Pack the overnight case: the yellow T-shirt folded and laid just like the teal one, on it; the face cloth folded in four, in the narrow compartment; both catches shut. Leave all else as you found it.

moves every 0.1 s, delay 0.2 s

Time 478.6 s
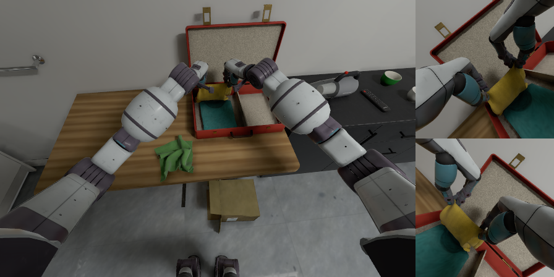C556 R524634426489592537456462581001t525543654i530567656m506563655e610611295 L491634422502592539476538411000t520454653i529436655m506438654e408624295 E500556

R502504491 L502504491499501500500e495500497
R503506487498499499500 L503506487498501500500
R504507485 L504506485497501500500
R505508484497499499500 L504508483497501500500
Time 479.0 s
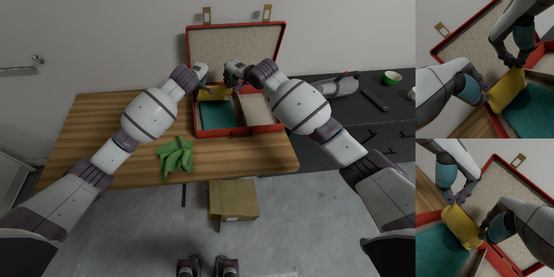C556 R524634424489593536455463581001t525543654i530567656m506563655e612611294 L491635421502592538475538411000t520454653i529436655m506438654e407624295 E500556

R504510483497498499500 L503510483497502500500
R504511483496498499500 L503511483497502500500
R503512483496498499500 L503512483496502501500
R503512483496498499500 L503513483496502501500
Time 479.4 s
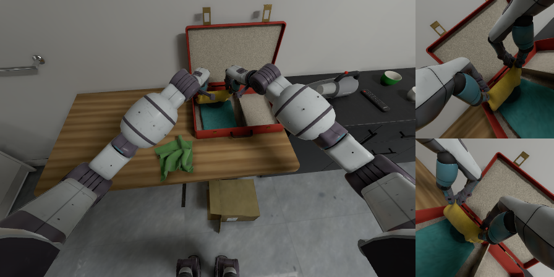C556 R525638418490594533454466582001t525543654i530567656m506563655e615611291 L493638414503594535474534410000t520454653i529436655m506439654e405626292 E500556

R504514483496498498500 L503513484496502501500
R504514484496498498500 L503514484496502501500
R503514486496497498500 L503514485496503501500
R502513487497497499500 L502514487496503501500
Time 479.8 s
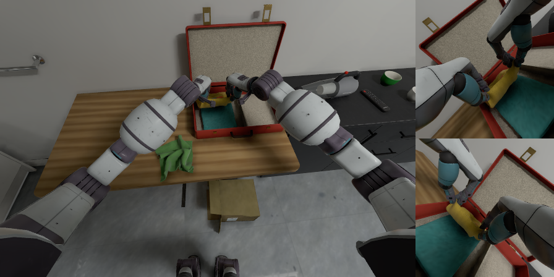C556 R527643410491596528451471582001t525543654i530567656m506563655e619611287 L494643407503595530471529409000t520454653i529436655m506439654e404627288 E500556

R502513489497498499500 L502513489496502501500
R502512490497499499500 L502511490496501501500e496500498
R502510492497499499500 L501509492497501500500
R501506495 L500505496
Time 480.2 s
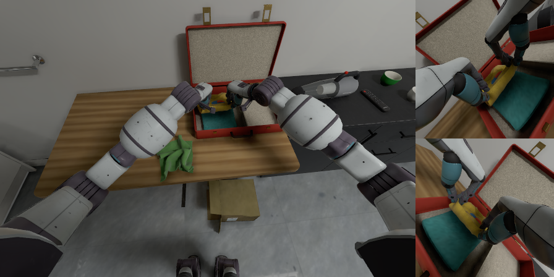C556 R528649405492597524448476582001t525543654i530567656m506563655e621611285 L495649401502597525467524409000t520454653i529436655m506439654e403628286 E500556

hold
hold
hold
hold
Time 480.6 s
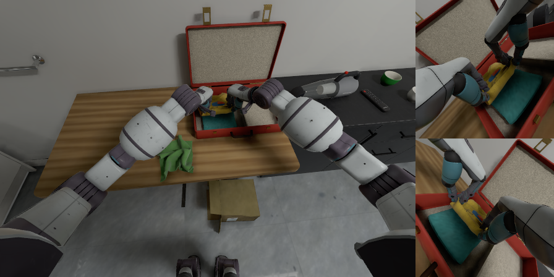C556 R528652402493597521447478582001t525543654i530567656m506563655e622611284 L495652399502597522467522408000t520454653i529436655m506439654e402628286 E500556

hold
hold
hold
hold
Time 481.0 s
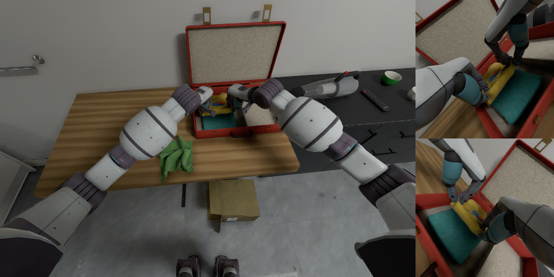C556 R528652402493597521447478582001t525543654i530567656m506563655e621611284 L495652399503597522467522408000t520454653i529436655m506439654e402628286 E500556

hold
R501501497 L500501497
R501502494501500500500 L501502494501500500500
R502503491502500500500 L501503490
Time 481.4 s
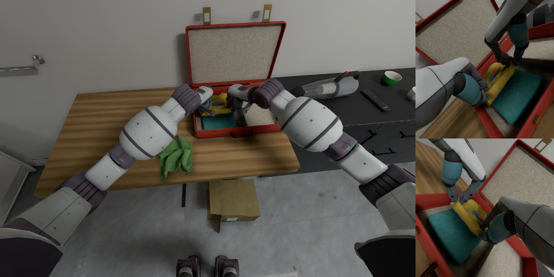C556 R528652402493597521447478582001t525543654i530567656m506563655e621611284 L495652399503597522467522408000t520454653i529436655m506439654e402628286 E500556

R501502489502500500500 L501503489502499501500
R502503488502501500500 L501504488502499501500
R502504488 L501504488502499500500
R502504488502501501500 L501504488502499500500
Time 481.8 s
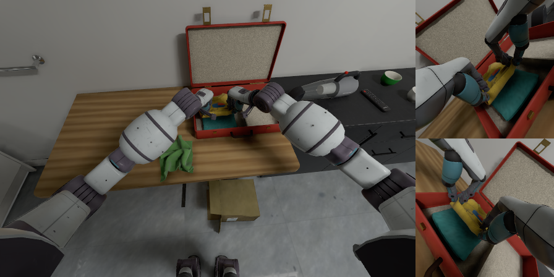C556 R529652399493597523447477581001t525543654i530567656m506563655e623612281 L496653395502597524467523408000t520454653i529436655m506439654e402630283 E500556

R502503488502501501500 L501504488502499500500
R502505488502501500500 L502504488502499500500
R502503489502501500500 L501504488
R501504490 L501504490501499500500
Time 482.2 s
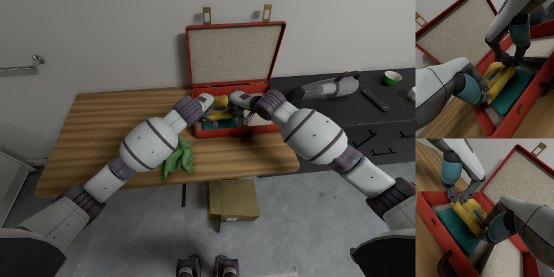C556 R529654394492596526449474582001t525543654i530567656m506563655e625614275 L497654390502596527468526409000t520454653i529436655m506439654e401633278 E500556

R501503493501500500500 L501502493501500500500
R501502496 L501502496501500500500
hold
hold
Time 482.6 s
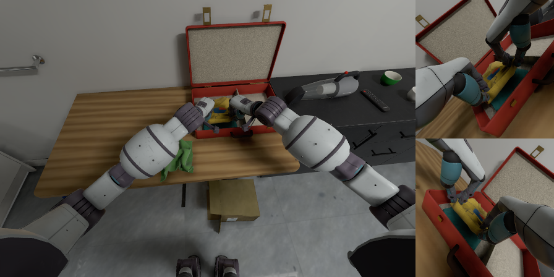C555 R530655390492596528449472582001t525543654i530567656m506563655e626616271 L497655386502596529469528409000t520454653i529436655m506439654e401635274 E500556

hold
hold
R500499500502500501500 L500499499502500500500
R500498499505501501500 L500498499505500501500
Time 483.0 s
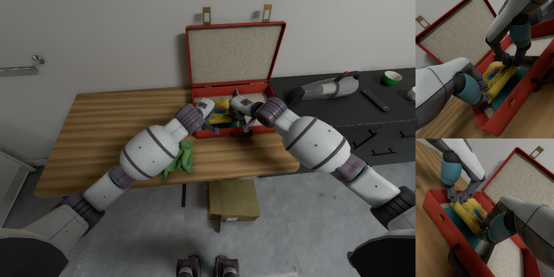C556 R530656390492596528449472582001t525543654i530567656m506563655e626616270 L497656386502596529469528409000t520454653i529436655m506439654e401635274 E500556

R500498499507501501500 L499499499507499501500
R500498499508501501500 L500498499508499500500
R501499500508501501500 L500498499508499500500
R500499500509501501500e498508485 L500498500509499501500e499505489
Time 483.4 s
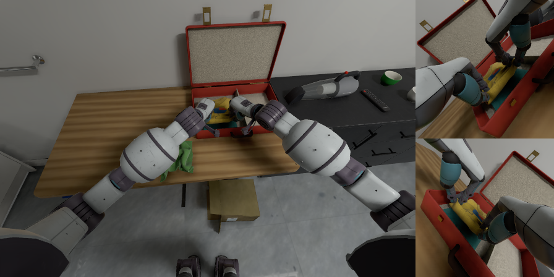C556 R530655390491594533450467580001t525543654i530567656m506563655e626618267 L497655386501594535470533411000t520454653i529436655m506439654e401636271 E500556

R500499500510501502500 L500499500510499501500
R500499500511501502500 L500500500511499501500
R500500500511501502500 L499500500511499501500
R500500501511501501500 L499500501511499501500
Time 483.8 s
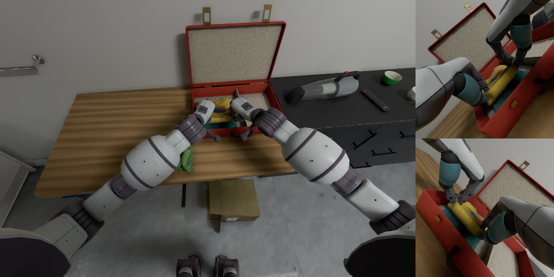C556 R530654390490589545452456576001t525544654i530567656m506563655e625621261 L497654387500589546471544415000t520454653i529436655m506439654e401638266 E500556

R499501502511501502500 L500501502511499500500
R499502503511501502500 L500502502511499500500
R500502503510501502500 L499502503511499500500
R500501503510501502500 L499501504510498500500
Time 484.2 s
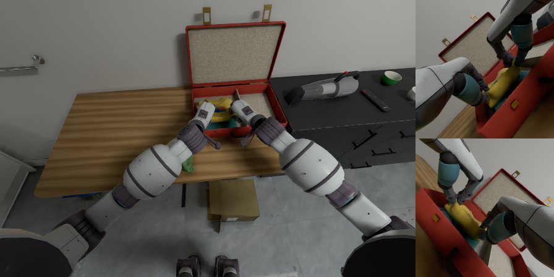C555 R530653391488581558455444569001t525544654i530567656m506563655e620628253 L497654388498581559471556422000t520454653i529436655m506439654e403641260 E500556

R499501504509501502500 L499502504509498500500
R500503504508501501500t499521493 L500502503509499500500
R500502504507501501500 L499502503508499501500
R499503502506501501500 L499502503506499501500
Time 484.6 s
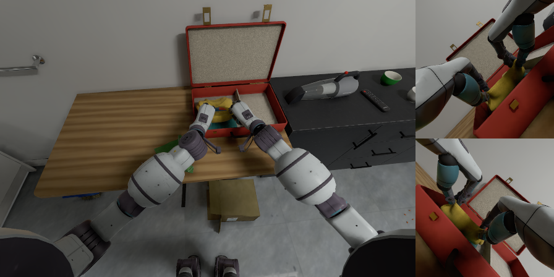C555 R529654393486572568457434561001t525544654i530567656m506563655e612636245 L497654389497572569473566430000t520454653i529436655m506439654e408645253 E500556

R500501502504501501500 L500500502504500500500
hold
hold
hold
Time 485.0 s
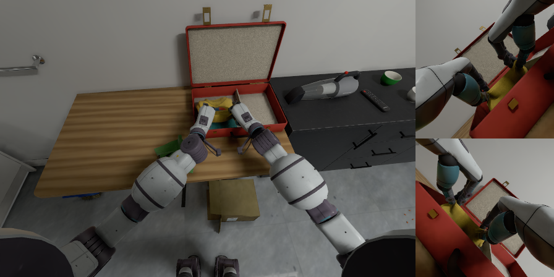C555 R529654394486566574459428556001t525544654i530567656m506563655e605640241 L497654391497566575473572436000t520454653i529436655m506439654e411647249 E500556

R500495503499500500500 L499496503498500500500
R499490506497501500500 L499491506496500500500e493494516
R499486510495501499500 L499486510495500499500e492492522
R499488510493500499500 L499487511494499499500e493491523
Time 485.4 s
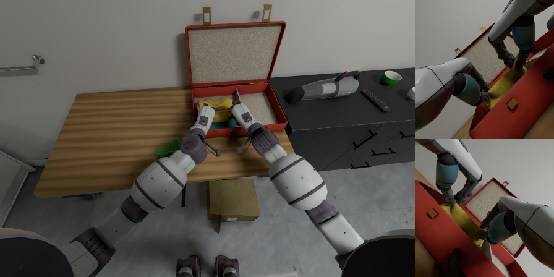C555 R529654395486566574459429557001t525544654i530567656m506563655e605640242 L497654391497566575473571436000t520454653i529436655m506439654e411647250 E500556

R500485512493500499500 L499485511493499499500e494491524
R499482513493500500500 L499482513493500499500
R499483514492500500500 L498483514492500499500
R499481515492500500500 L498481516492500498500
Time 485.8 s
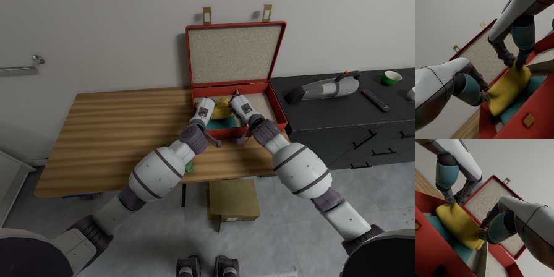C556 R529648399488572568459434563001t525544654i530567656m506563655e611635251 L496648395497572570475567430000t520454653i529436655m506439654e408643259 E500556

R499481517492500499500 L498481516492500498500
R498482517493500499500 L498481517493500499500
R498480518494500500500 L497480518494500499500
R498480519495500500500 L497480519494500499500e498485527
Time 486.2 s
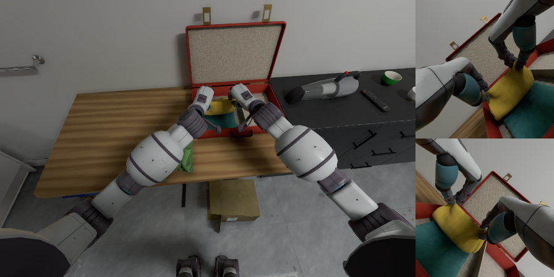C556 R528641405488579560459441570001t525544654i530567656m506563655e616627264 L496641401498579561476559423000t520454653i529436655m506439654e407639270 E500556

R498480520495500500500 L497481519495500499500e499485527
R497481520494500500500 L498481520495500498500e500485526
R498482520494500501500 L497483520495500498500
R498480521495500501500 L497481521495500498500
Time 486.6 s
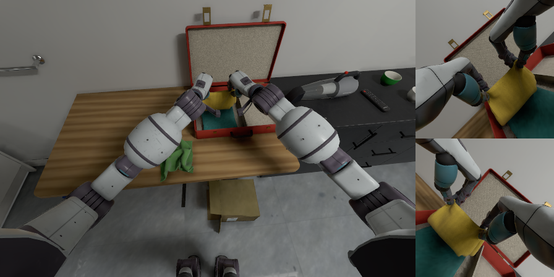C555 R527633412489583554459447574001t525544654i530567656m506563655e617620277 L494633409499584555477553419000t520454653i529436655m506439654e407633281 E500556

R498483520495500500500 L497482520495500499500
R497483519495500500500e496483525 L497482519495500499500
R498483518496500500500e496483523 L497483518496500499500
R498484518497501500500e494485520 L497484518497500499500
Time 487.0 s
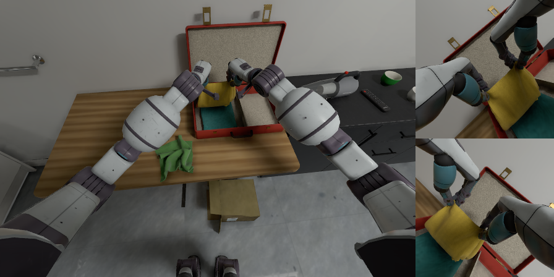C556 R526626420488587547459453578001t525544654i530567656m506563655e615613288 L494626417501587549478548415000t520454653i529436655m506439654e408627291 E500556

R498485517498500500500e493487518 L497486517497500500500
R498486516498500499500 L498485516498500500500
R498488514498500499500 L499488514498500500500
R498489513498500500500 L498489513498500499500
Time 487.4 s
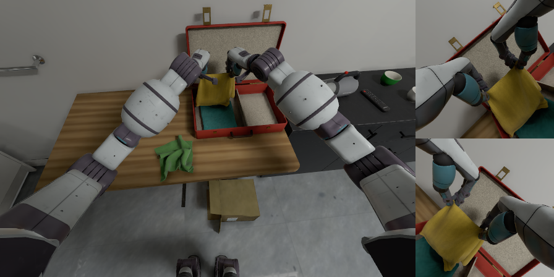C556 R525620428488590543460456580001t524544654i530567656m506563655e613607297 L492620424502590544479543412000t520454653i529436655m506439654e410621299 E500556

R499489512498500500500 L498489512498500500500
R499491510 L498490510
R499494506499500500500 L499495506499500500500
hold
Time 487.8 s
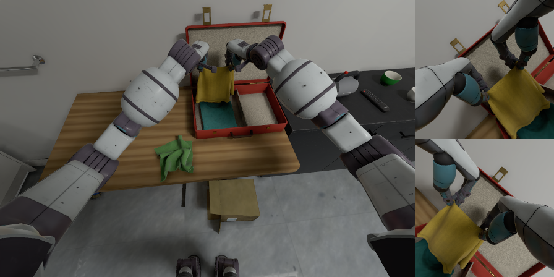C556 R525615434489591540459459582001t524544654i530567656m506563655e610603303 L492615430502591541479541411000t520454653i529436655m506439654e411617305 E500556

hold
hold
hold
hold
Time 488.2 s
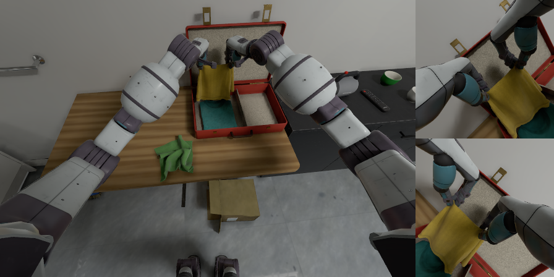C556 R524614435489591539459460582001t524544654i530567656m506563655e609602305 L491614431502591540479540411000t520454653i529436655m506439654e412616306 E500556

L500500500
hold
hold
hold
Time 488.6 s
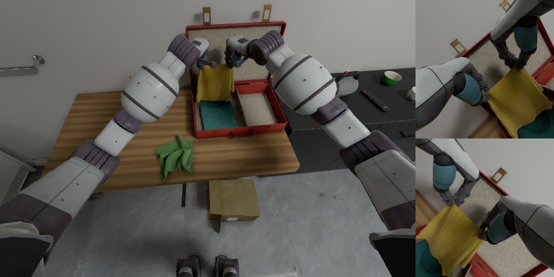C556 R524614435489591539459460582001t524544654i530567656m506563655e609602304 L491614431502591540479540411000t520454653i529436655m506439654e412616306 E500556

hold
hold
hold
hold
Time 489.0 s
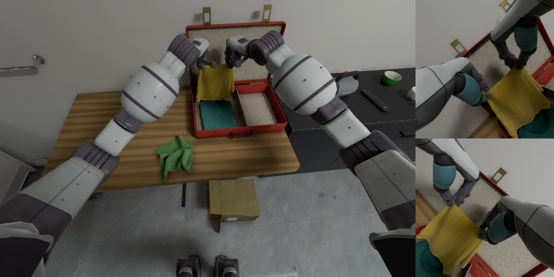C556 R524614435489591539459460582001t524544654i530567656m506563655e609602305 L491614431502591540479540411000t520454653i529436655m506439654e412616306 E500556

hold
hold
hold
hold
